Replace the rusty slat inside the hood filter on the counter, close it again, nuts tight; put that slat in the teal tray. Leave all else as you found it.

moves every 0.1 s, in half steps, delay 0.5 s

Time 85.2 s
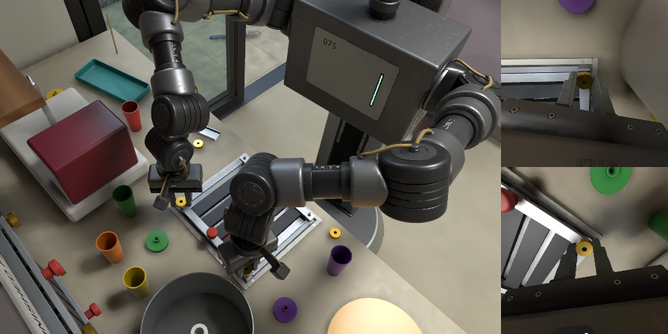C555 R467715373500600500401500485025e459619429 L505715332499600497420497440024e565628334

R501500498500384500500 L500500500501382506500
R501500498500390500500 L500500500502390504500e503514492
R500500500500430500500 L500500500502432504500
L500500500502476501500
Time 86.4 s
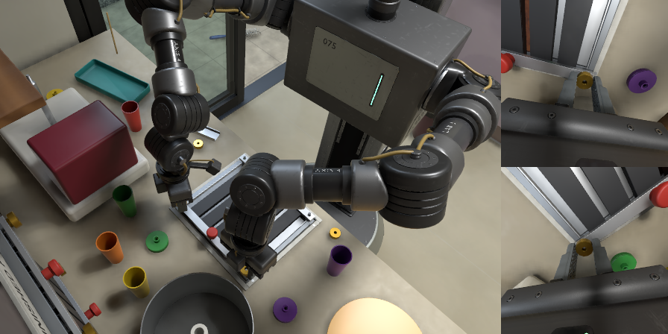C555 R467715373500600500530500405025e461616429 L505715332498600496572499431024e566630333

R502498501500618500500 L502500501498616496500
R502500501500618500500 L502500501497618498500
R500500500502618501500 L500500500497618498500
R500500500502616501500e498508499 L500498500498616496500e498496503
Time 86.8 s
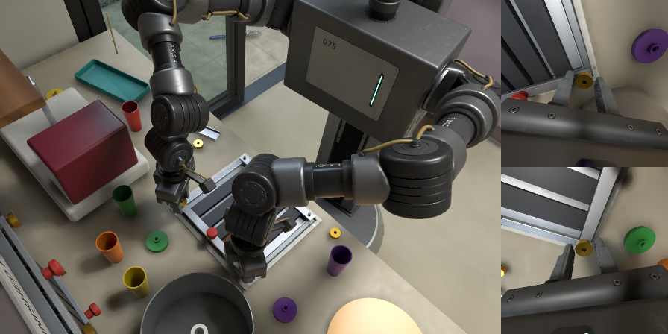C555 R467715373500600500463500407034e458620430 L505715332498600497512497401034e565626335

R502500501500618500500e500502500 L500500500498618496500e498506496
R500500500500616500500e502494501 L501500498498616496500
R500500500500616500500 L500500500497616498500e500498500
R502498501500616500500e501500498 L499498502497616498500e502506494
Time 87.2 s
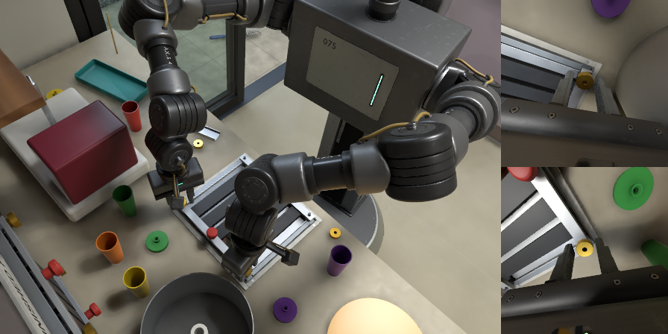C555 R467715373501600500405500469034e455625430 L505715332498600497431496428034e565621338

R500500500500616500500e500500500 L500500500498616496500e501502498
R501500498500616500500e503498500 L500502500498616496500e499498502
R500500500500618500500e500502500 L500500500498618496500e500500500
R500500500500618500500e501498498 L502498501498618496500e501500498
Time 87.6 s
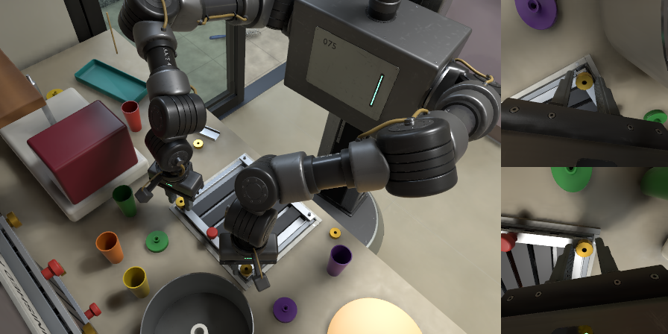C555 R466715373500600500416500554034e454626430 L505715332499600497400499508034e564620339

R500500500500618500500 L502500501498616496500e502498501
R502498501500616500500e501498498 L500500500497616498500e500500500
R499500502501616498500e501498498 L500500500498616496500e503500500
R500498500500616500500e503496500 L500498500498616496500e499498502
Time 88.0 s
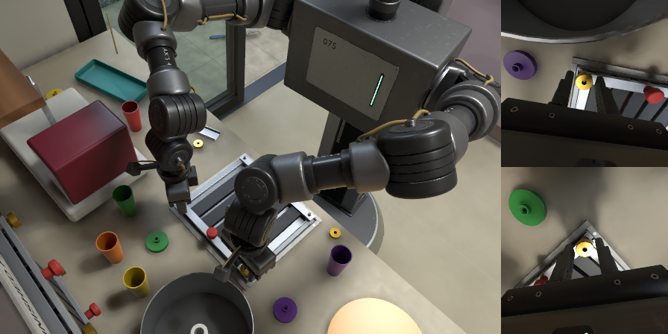C555 R467715373500600500488500599034e454626430 L505715332498600497443501582034e564620339

R502500501500618500500e500502500 L500500500498618496500e500500500
R500500500500616500500e501498498 L500500500498618496500e502502497
R500502500500616500500e500500500 L500500500498616496500
R500500500500618500500 L500500500498616496500
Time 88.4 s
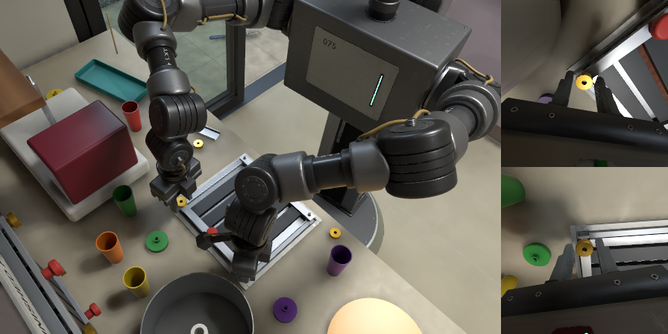C555 R467715373500600500569500572034e454627430 L505715332498600497527504596034e565620339

R502498501501602498484 L500498500497602498484
R499498502500520500500 L502498501500520500500
R500500500500432500500e507484501 L500500500503430502500
R500500500500390500500 L501500498502390504500
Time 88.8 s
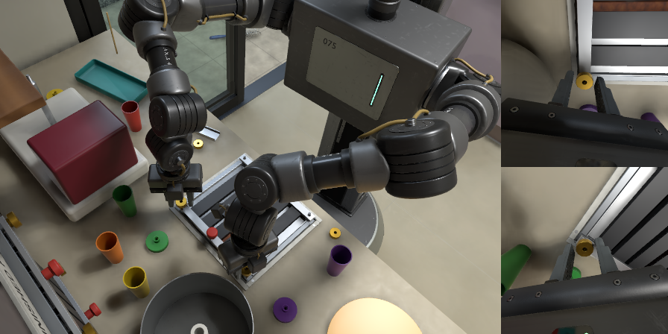C555 R466715373500600500600500493034e454626430 L505715332498600497591503540034e565620339

R500500500500380500500 L501500498502382504500
R500500500500382500493e512476497 L498500499502382504500
R500500500500384500504 L498500499502382504493
R500500500500384500500 L500500500502384507504
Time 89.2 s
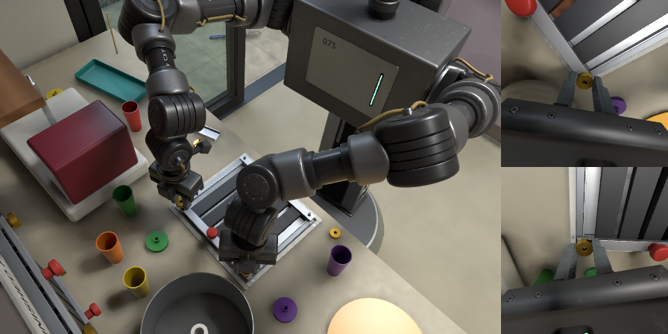C555 R467715373500600500589500455025e453629430 L505715332498600497600502503025e564617341

R500500500500382500500e517474498 L500500500502384507500
R500500500500382500500 L500500500501382506500e504520488
R500500500500384500500e506492499 L500500500502382504500e501508496
R500500500500384500500e496506502 L500500500502384504500e500498500
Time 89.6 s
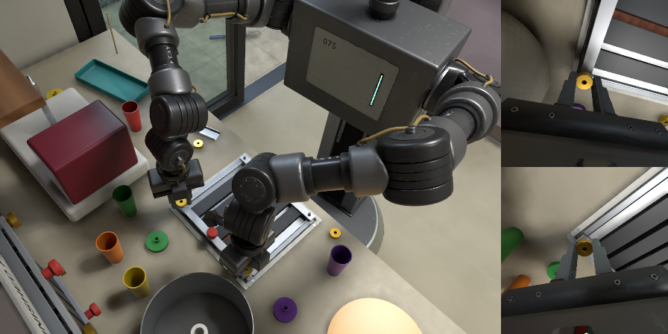C555 R467715373500600500591500541024e456624430 L505715332499600497561503579024e564623337

R500500500500384500500 L500500500502384504500e500500500
R500500500500384500500e499500502 L500500500502386504500e501502498
R500500500498384499500 L500500500503384505500e501500498
R500500500498382499500e499500502 L499500502503382505500e501502498
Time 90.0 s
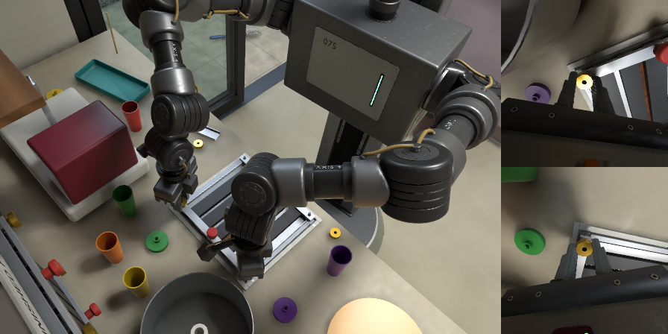C555 R467715373500600500526500596024e459618430 L505714332498600497477503597024e565628334

R500500500500382500500e499502502 L499500502503382505500e501500498
R500500500500384500500e497502500 L499500502503384505500e501500498
R500500500500384500500e497502500 L499500502502384504500e502502497
R500500500500382500500 L499500502501382506500e501500498
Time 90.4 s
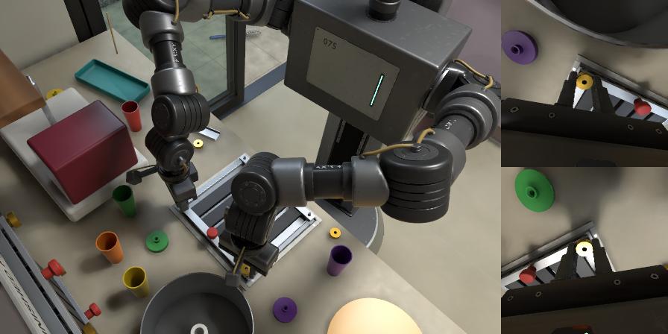C555 R467715373500600500443500582024e459618429 L505714332499600496411500545024e565628334

R500500500498382499500e499502502 L497500500501382506500e505500497
R500500500500382500500 L497500500502382507500e504504495
R500500500500384500500e497502500 L497500500501384506500e504496498
R500500500500384500500e493508502 L497500500501386506500e504498498
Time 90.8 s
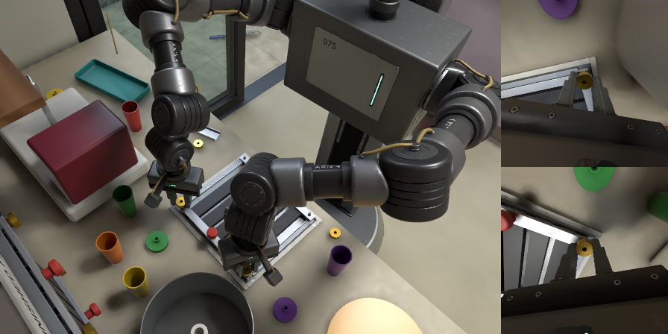C555 R467715373500600500400500507024e459618429 L505714332499600497409498459024e565628334

R500500500500382500500 L497500500501382506500e504500498
R500500500501384498500e508490499 L497500500501384506500
R500500500500400500510 L498500499502400504510
R500500500500482500500 L498500499500482503500
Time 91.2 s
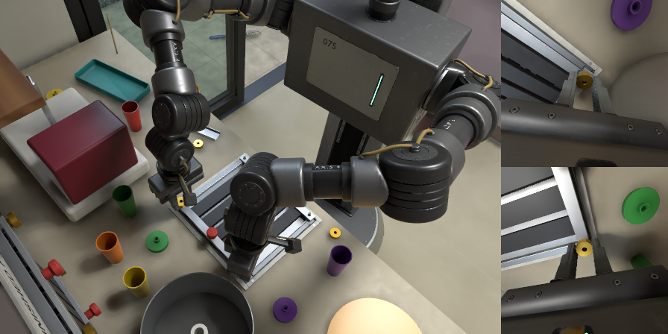C555 R467715373500600500431500428024e460618429 L505714332499600497474497404024e565628334

R500500500501570498500 L498500499500570500500e505482504
R500502500501610498500 L500500500500608497500
R499500502500618500500 L500500500498618496500
R499500502500616500500 L502500501497616498500e499470514
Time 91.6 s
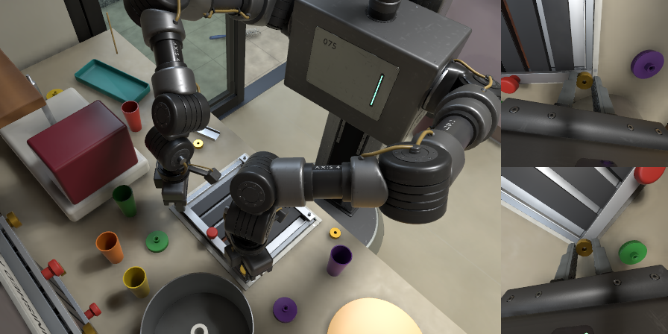C555 R467715373500600500511500401024e460617429 L505714332499600496557498418024e565629334

R500500500500618500500 L500498500497618498500
R500500500502616501500 L500498500498616496500
R500500500502616501500 L502500501498616496500
R501500498500616500500e494508501 L500500500498616496500e501490506
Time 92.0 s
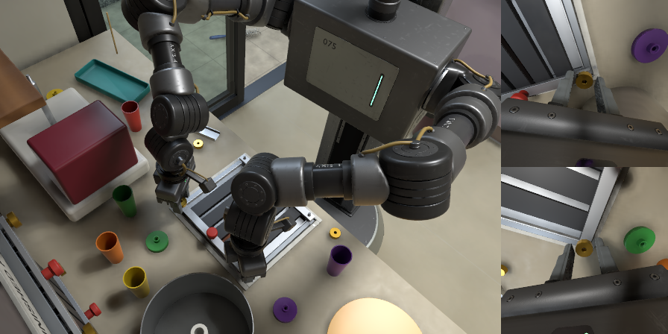C555 R467715373501600500463501407034e458620430 L505715332498600497512497401034e565627335

R502500501500618500500e499498502 L500500500498618496500e500500500
R502498501500618500500e502498501 L500500500498618496500e501502498
R500500500500616500500e500500500 L500500500498616496500e500500500
R500500500500616500500e501500498 L500500500498616496500e500498500
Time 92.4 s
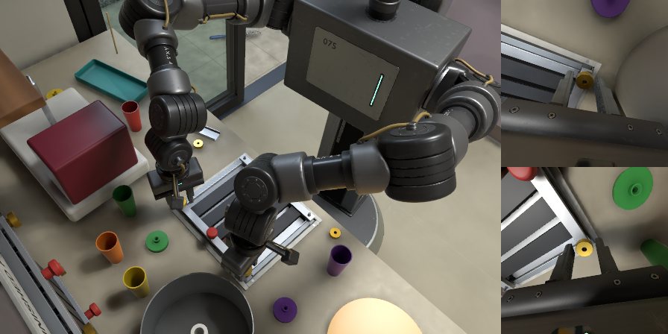C555 R467715373500600500405500469034e455625430 L505714332498600497431496428034e565621338

R500500500502614501500e501500498 L500500500497614498500e501500498
R500500500502616501500e501500498 L500500500497616498500e501500498
R501500498500618500500e500500500 L500498500498618496500e500498503
R502500501500616500500e500500500 L502500501498616496500e499500502
